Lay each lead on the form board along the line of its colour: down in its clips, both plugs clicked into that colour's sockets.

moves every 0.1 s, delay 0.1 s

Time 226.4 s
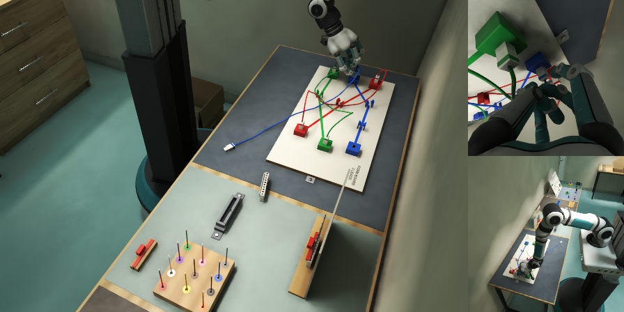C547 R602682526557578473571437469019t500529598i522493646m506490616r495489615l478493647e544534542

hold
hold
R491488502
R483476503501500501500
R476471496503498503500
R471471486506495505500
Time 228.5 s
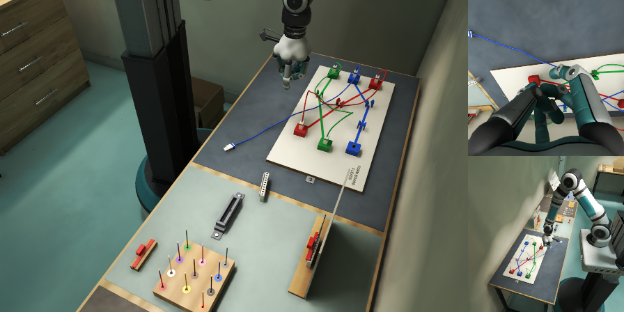C547 R532663476494600495600507505019t500529598i521493647m506490616r495489615l478493647e510505500

R462509469499488519500
R462512471496485520500
R462514472494483521500
R464515473493482522500
R465517474492482522500
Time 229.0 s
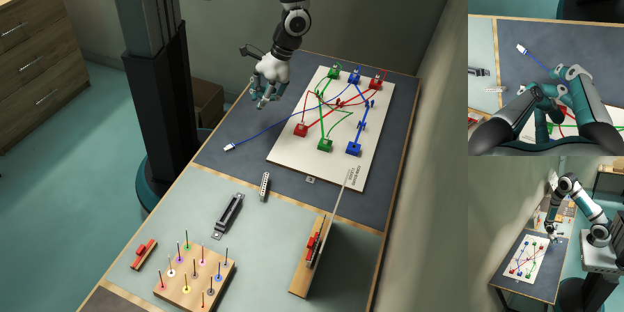C547 R510670460460590482585543530019t500529598i521493647m506490616r495489615l478493647e514516491

R466520476492481520500
R468523479493481519500
R477528485495487512500
R486532492497494505500
R494523497
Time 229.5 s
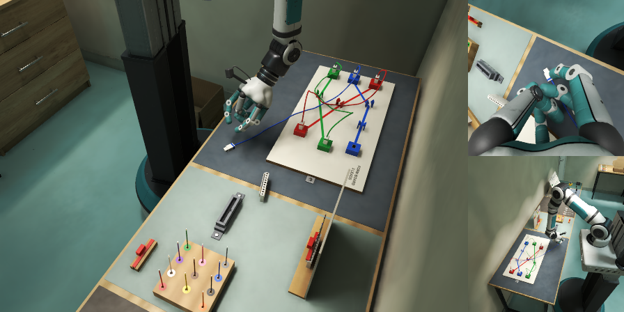C547 R495683449446575462561567543019t500529598i521493647m506490616r495489615l478493647e520535482

R498509500
hold
hold
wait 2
R500500501
hold
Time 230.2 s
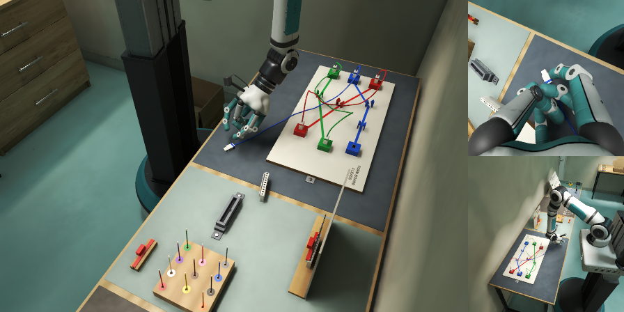C547 R495685448446574461561567543019t500529598i521493647m506490616r495489615l478493647e521537481

hold
hold
hold
R498509495500501500500
R498519491
R498521493
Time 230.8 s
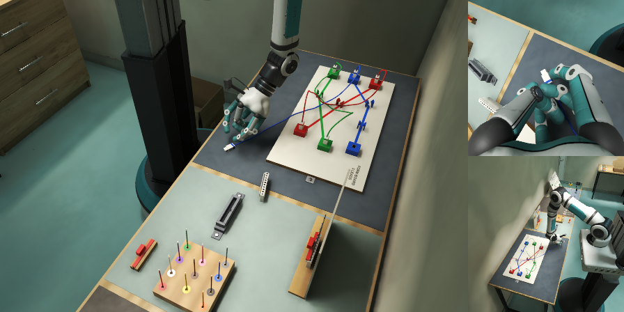C547 R495688447445574462561567543019t500529598i521493647m506490616r495489615l478493647e521539480

R499517497
R499512500
R499508501
R500504500
R500501500
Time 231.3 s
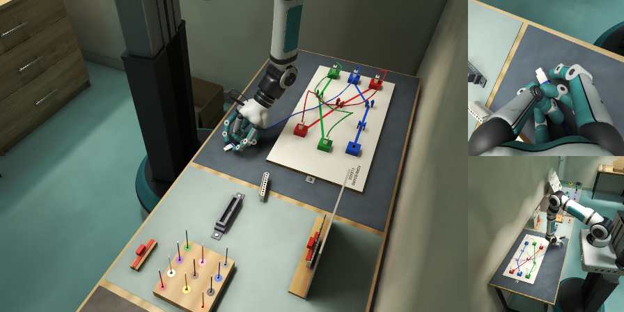C547 R495696446445574462561567543019t500529598i521493647m506490616r495489615l478493647e522548477

hold
hold
Ri488504499l512503499
Ri484505494l516505494
Ri483506492l517505492
Ri481506488l519506488
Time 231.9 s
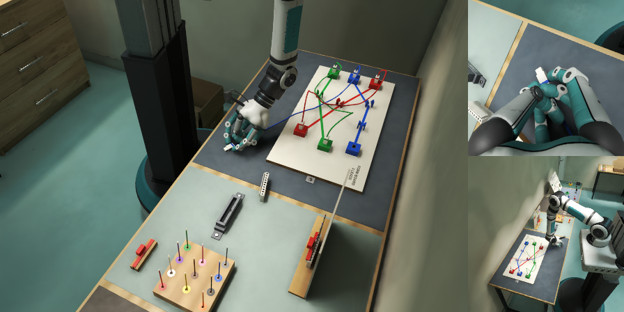C547 R495696446445574462561567543019t500529598i514496646m506490616r495489615l486496646e522548477

Ri480505486l520505486
Ri480504486l520504486
hold
Ri480502487l520502487
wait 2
R501485503500503495500
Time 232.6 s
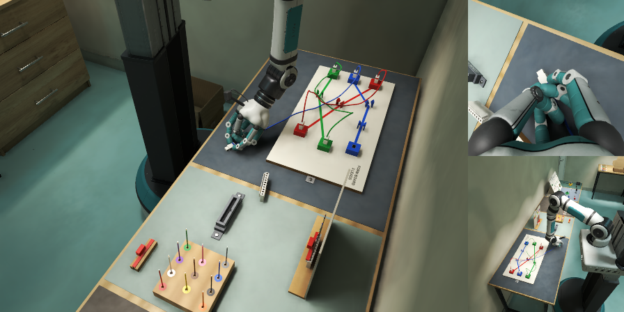C547 R495696446445574462561567543019t500529598i513498645m506490616r495489615l487498644e522548477

R503469506501506489500
R503463507501507487500
R502465507502508486500
R502469505504510483500
R501473504505512481500
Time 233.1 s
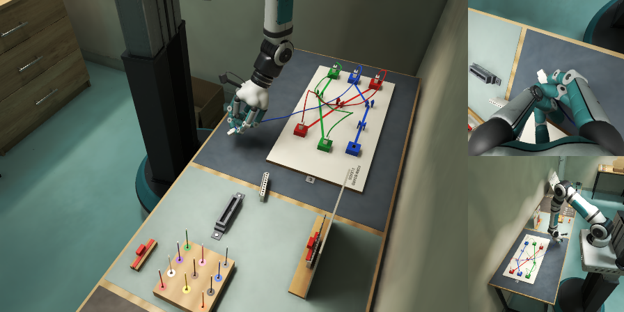C547 R497679449461587471581547534019t500529598i513499644m506490616r495489615l487499644e511524480

R500475504505512480500
R500475504504512479500
R500475503503513478500
R500475504503513478500
R500476505502512478500
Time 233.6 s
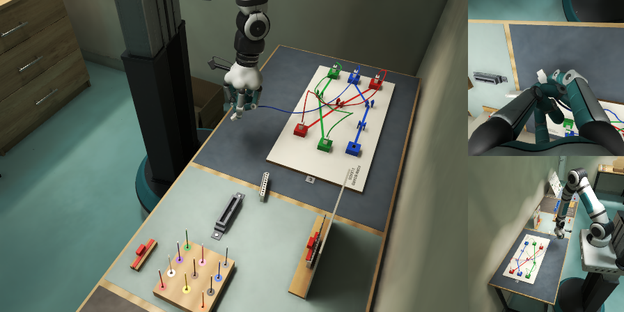C547 R499666451494598484598509515019t500529598i513499644m506490616r495489615l487499644e491506484

R500476504501512478500
R500476504501512478500
R500476505501513478500
R502476504501512478500
R505475502500511478500
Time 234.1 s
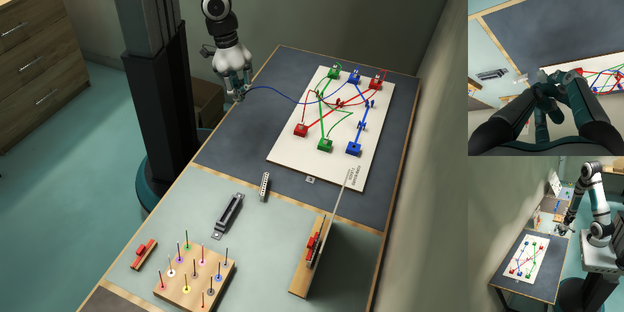C547 R500654453527595483596472493019t500529598i513499644m506490616r495489615l487499644e477497489

R510475498499510479500
R516476492499509480500
R526481482499507484500
R535486472500505489500
R541492467501504491500
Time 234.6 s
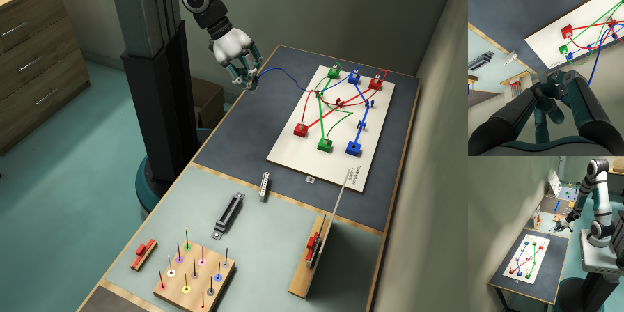C547 R510641447554580475578441479019t500529598i513499644m506490616r495489615l487499644e470494493

R541496466501505491500
R541498466501505491500
R541499468500504491500
R543501471500503493500
R544502475500502496500
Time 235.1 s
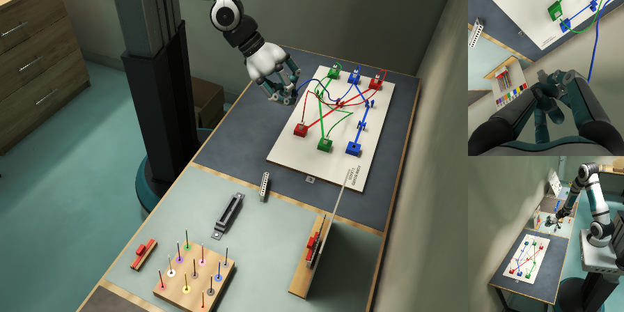C547 R536640427565571472565430472019t500529598i513499644m506490616r495489615l487499644e482502484

R545504479
R546505482
R547506484
R547506485
R546508489
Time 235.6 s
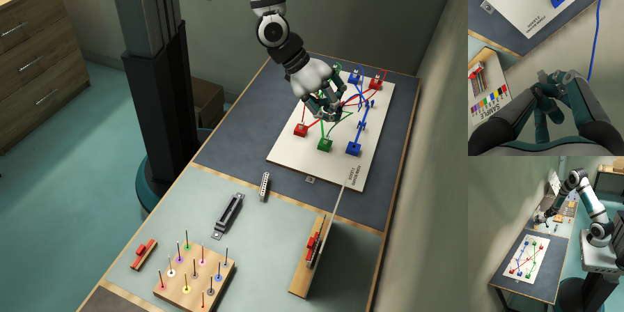C547 R563643417565570472564429471019t500529598i513499644m506490616r495489615l487499644e496512480

R544512495
R535519508
R525524520
R514527530
R506528534
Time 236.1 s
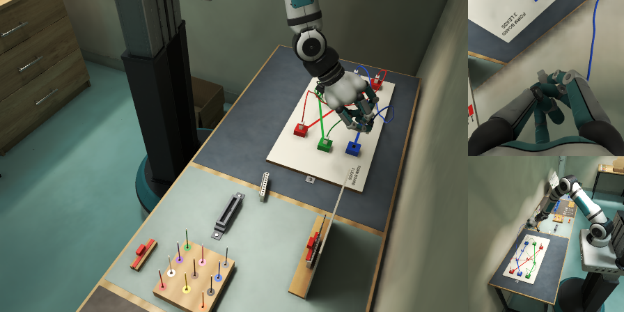C547 R580655423565570472564429471019t500529598i513499644m506490616r495489615l487499644e508522480

R503529534
R502530532
R502530525
R501531517
R500531508
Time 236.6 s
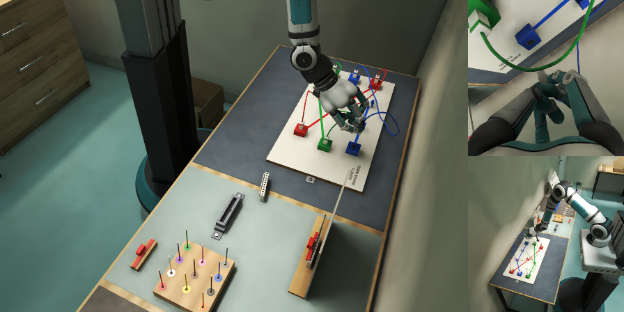C547 R582672437565570471564429471019t500529598i513499644m506490616r495489615l487499644e517532481

R498529503
R499517501
hold
hold
R498499501
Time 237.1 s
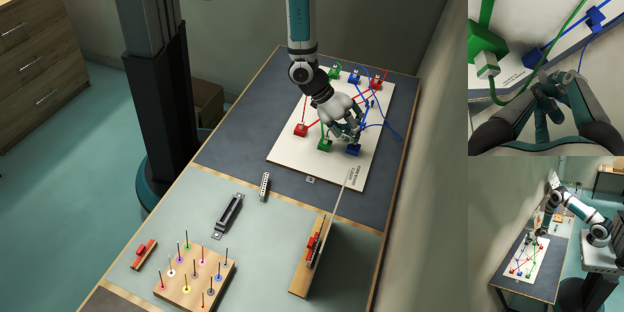C547 R582680438565570471564429471019t500529598i513499644m506490616r495489615l487499644e519539479

hold
hold
hold
R499498500
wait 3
R499503501501500499500
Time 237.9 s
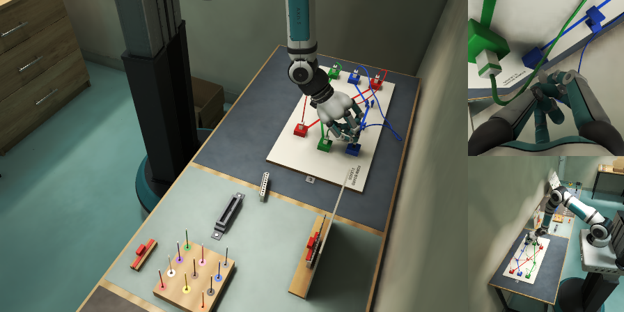C547 R582680438565570471564429471019t500529598i513499644m506490616r495489615l487499644e519539479

R498507502502500499500
R498508502
R499506501
R499505501
R499503500
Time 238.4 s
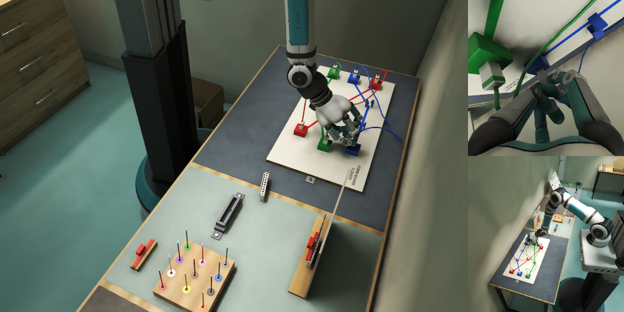C547 R581683439566570473564429470019t500529598i513499644m506490616r495489615l487499644e519542478

R500502499
R501501498
R501501499
R500502499
R499503500
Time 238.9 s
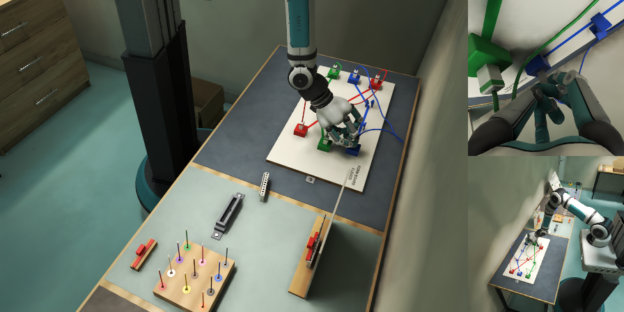C547 R582684438566570473564429470019t500529598i513500644m506490616r495489615l487500644e520543478

R497504502
R496505503
R497507502
R497508501
R497508501
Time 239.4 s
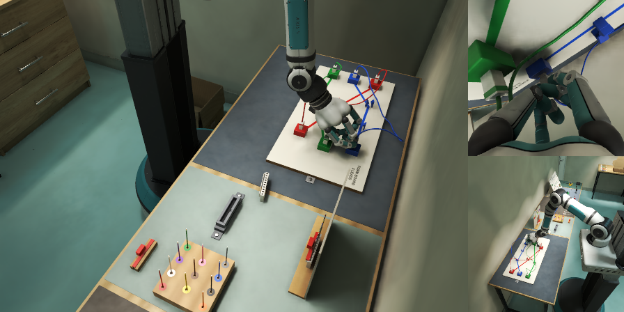C547 R581686438566570472564429470019t500529598i513501644m506490616r495489615l487502643e520545477

hold
hold
R500501500
R501498500
R500498500500499500500
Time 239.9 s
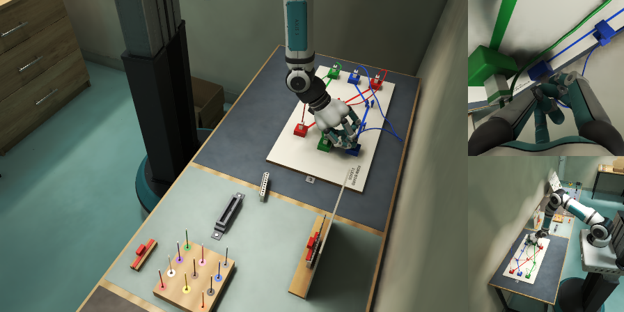C547 R581686438565570472564429470019t500529598i513503643m506490616r495489615l487503642e520544477

hold
hold
R499500500i498498497l502498497
Ri510497500l490497500
Ri510497500
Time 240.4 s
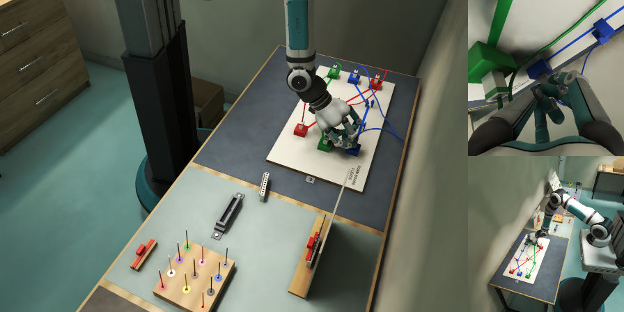C547 R581686438565570473564429470019t500529598i516501643m506490616r495489615l486502642e520544477

Ri510497499l490497499
Ri508495501l491495501
Ri501496502l497495503
Ri498496503l501496504
Ri496498502l503497503
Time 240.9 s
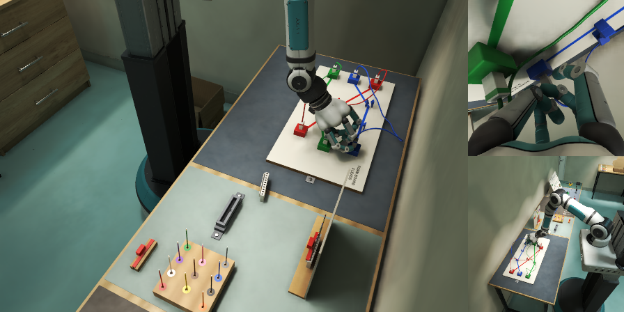C547 R581686438565571473564429470019t500529598i525495645m506490616r495489615l475495644e520544477

Rl503499502
Ri498500501l502499501
hold
hold
R500495500l501500500
R501491500
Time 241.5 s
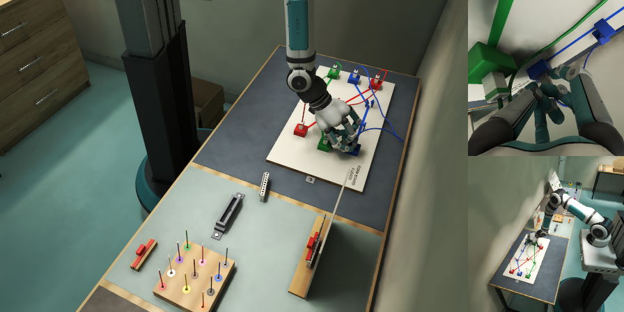C547 R581686438565571473564429470019t500529598i522494647m506490616r495489615l478493647e520544477

R502490500
R502490500
R502490500
R502491500
R501494500
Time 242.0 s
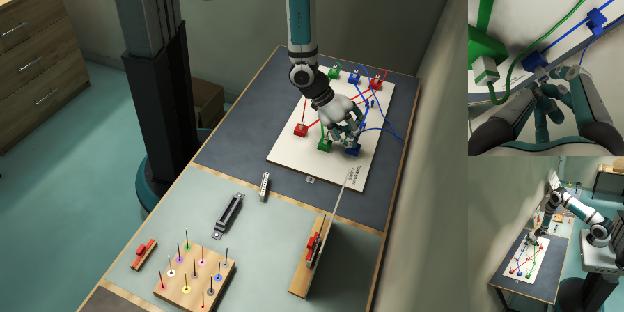C547 R583681438566570473564429470019t500529598i522494647m506490616r495489615l479493647e519540478

hold
hold
hold
Ri488503499l513504498
Ri486504496l514504496
Ri485504495l515505495
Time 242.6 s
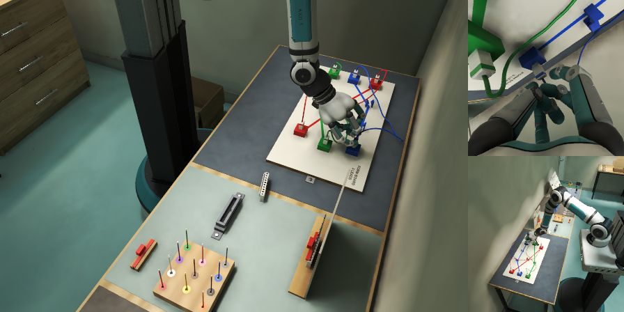C547 R583680438566570473564429470019t500529598i520494647m506490616r495489615l481494647e519539479

Ri484505492l515505493
Rl513504493
Rl511503494
hold
Rl510502494
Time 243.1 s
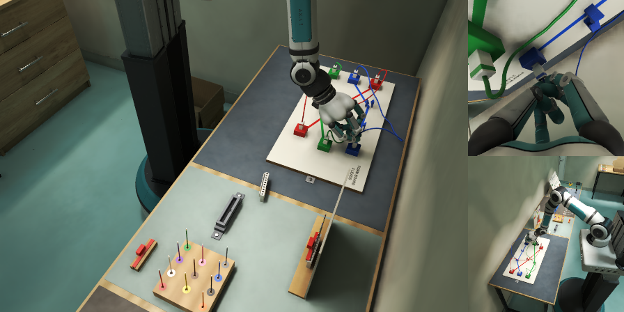C547 R583680438566570473564429470019t500529598i509499644m506490616r495489615l492499644e519539479

hold
hold
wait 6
R498500501
R497503501
R497505502
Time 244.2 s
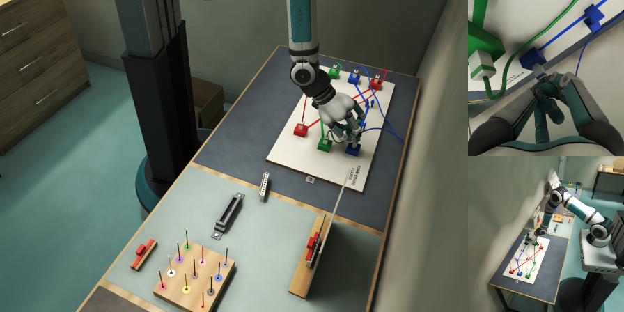C547 R583680438566570473564429471019t500529598i509500644m506490616r495489615l492500644e519540478

R497507502
R497509502i486500492
R497510502501500501500i480498488l518498490
R496511503l518496491
R495511503l518494491
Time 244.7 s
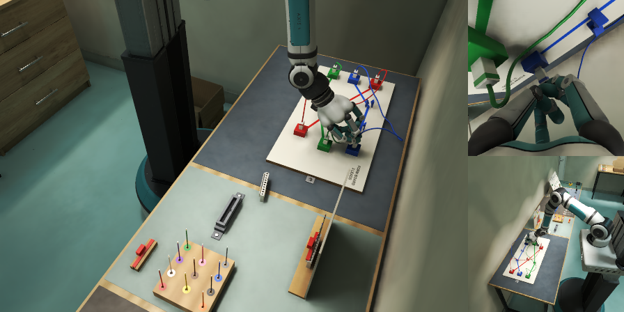C547 R583682438566570473563428471019t500529598i508505643m506490616r495489615l492505643e520542478

R495512504l518495490
R496513504
R498511502
R498511501
R497511501
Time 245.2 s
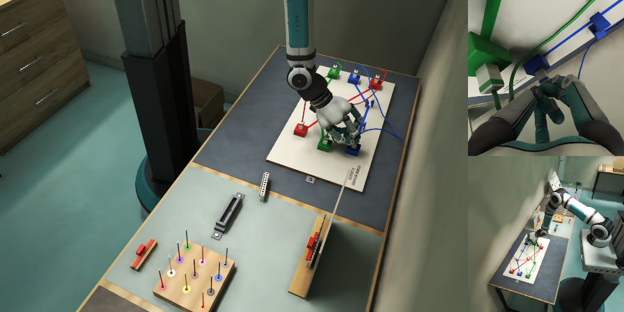C547 R582683438567569473563428471019t500529598i508505643m506490616r495489615l492505642e520543477

R496512502
hold
hold
R499502501
R501495500
R501494500
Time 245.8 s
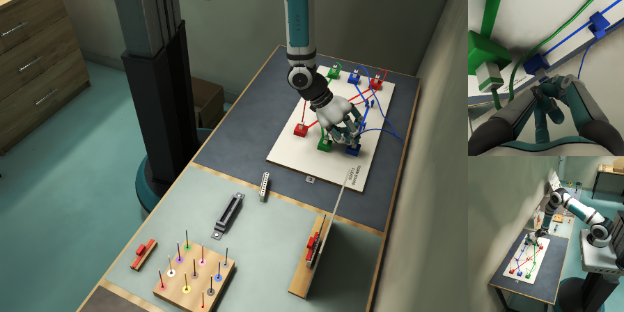C547 R582683438566570473564429470019t500529598i508503643m506490616r495489615l492503643e520543478

hold
hold
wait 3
Ri506495501l492495502
Ri510494502l490494502
Ri511494502l489494502
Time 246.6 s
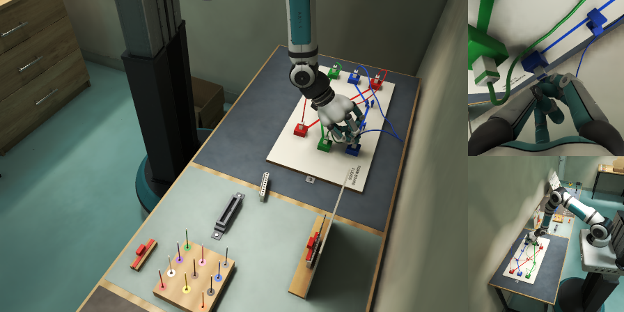C547 R583682438566571473564429470019t500529598i509499644m506490616r495489615l491499644e519541478

R499499501i512494503l488493503
Ri509497501l489495502
Ri504499501l495498501
Ri501500500l499501500
Ri499500500l502501500
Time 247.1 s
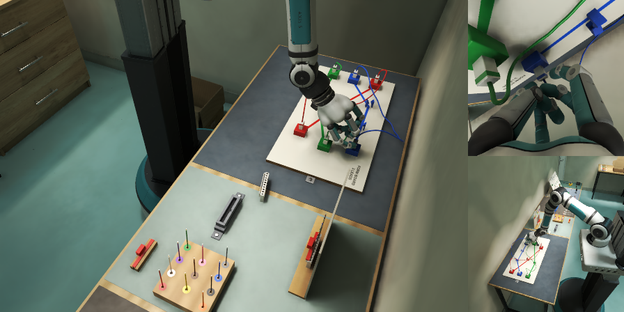C547 R582682438565571473564429470019t500529598i522493647m506490616r495489615l477492647e519541478

Rl502501500
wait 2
R493488503
R488477507499500500500
R489470510495500503500
R494468512491501508500
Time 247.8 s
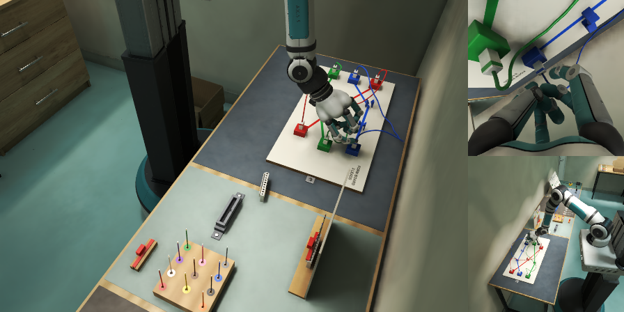C547 R580677439565571473564429470019t500529598i522493647m506490616r495489615l479493647e518536479

R501468516488500511500
R505471519487499513500
R508477524488498514500
R511484529491497515500
R512490532495496514500
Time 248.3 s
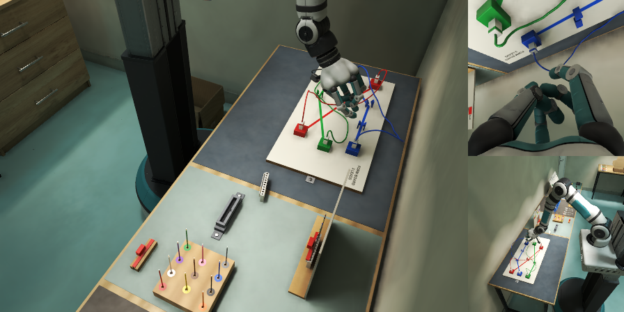C547 R580662448551575458578439485019t500529598i522493647m506490616r495489615l479493647e521519495

R512493533498496513500
R512494535500495511500
R514494540504494509500
R515494543507494507500
R516493544509493504500
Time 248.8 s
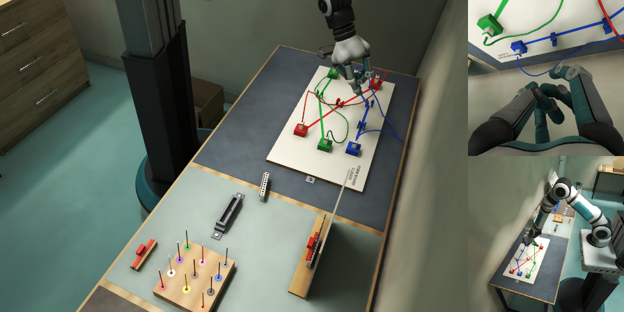C547 R587658468537584460590457495019t500529598i522493647m506490616r495489615l479493647e525513511

R515493544510492501500
R515494543511492500500
R512495536510494500500
R506496519
R501498504502499500500
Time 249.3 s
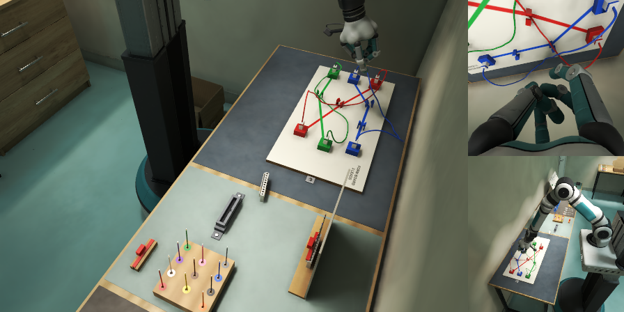C547 R596655492538590480592461500019t500529598i522493647m506490616r495489615l479493647e525509519

hold
hold
R500501497500494501500
R502502496499488502500
R503503495499485502500
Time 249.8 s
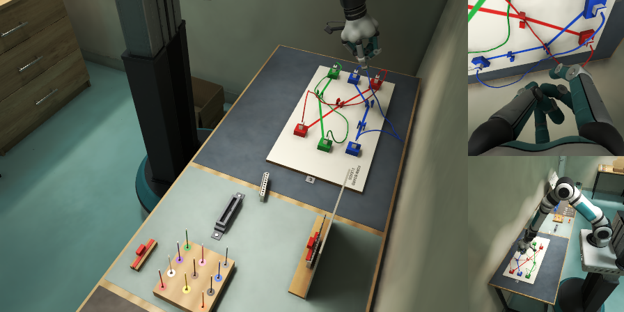C547 R597655493538591484592462503019t500529598i522493647m506490616r495489615l479493647e525509519

R503503496500484501500
R504503495500480501500
R505504493499475500500
R507505492499472499500
R507506492498470499500
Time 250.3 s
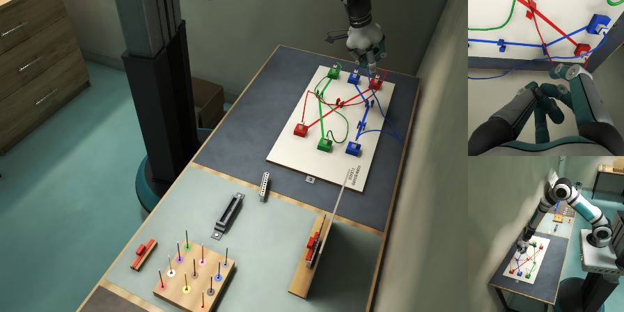C547 R600658490540592498584465541019t500529598i522493647m506490616r495489615l479493647e526514511

R506506493498470499500
R507505494498470499500
R507505493497470499500
R507505493496470499500
R506505494496471500500
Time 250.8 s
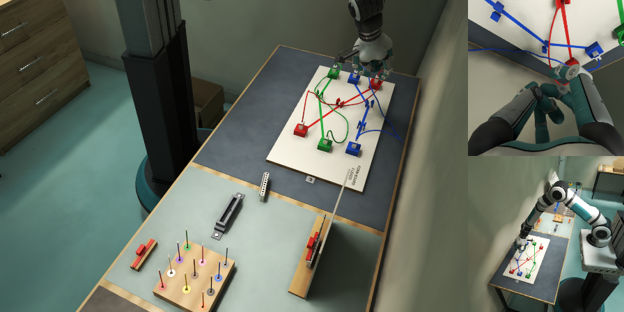C547 R604661487537592515552466579019t500529598i522493647m506490616r495489615l479493647e528520505

R506505494496471501500
R507505494495471501500
R507505495495471501500
R506506496495471501500
R506506495494471502500
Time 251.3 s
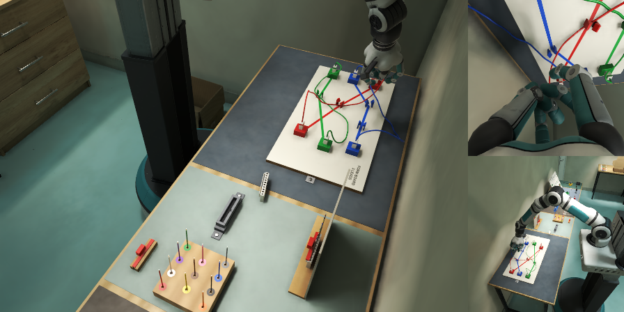C547 R608665484523594525496475597019t500529598i522493647m506490616r495489615l479493647e533532501

R508513494495476502500
R511521493496483502500
R509529494498491501500
R506534497499497500500
R502533500
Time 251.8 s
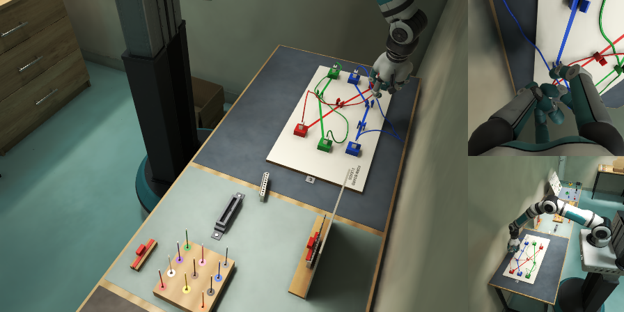C547 R612674481511596525465481592019t500529598i522493647m506490616r495489615l479493647e538545500

R501528502
R500522503
R500516503
R500508501
hold
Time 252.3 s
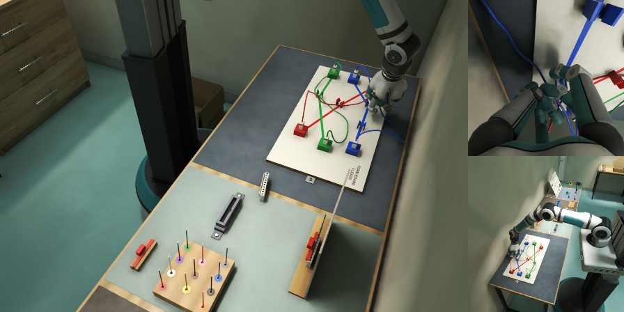C547 R613690482511596524465481592019t500529598i522493647m506490616r495489615l479493647e541559500

R499499500
hold
Ri495502500l506502500
Ri484505494l516505494
Ri484505494l517506493
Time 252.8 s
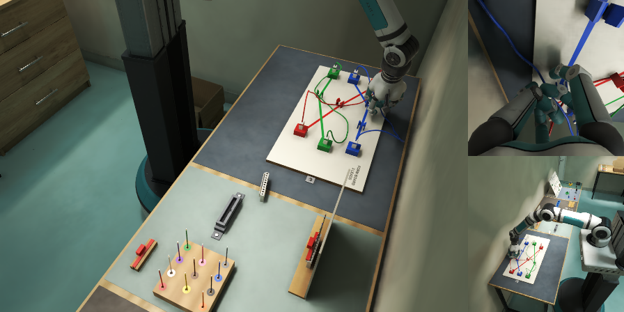C547 R614690482511596524465481592019t500529598i519494647m506490616r495489615l481494647e541559500

Ri483506492l517506491
Ri485505492l514505492
hold
hold
hold
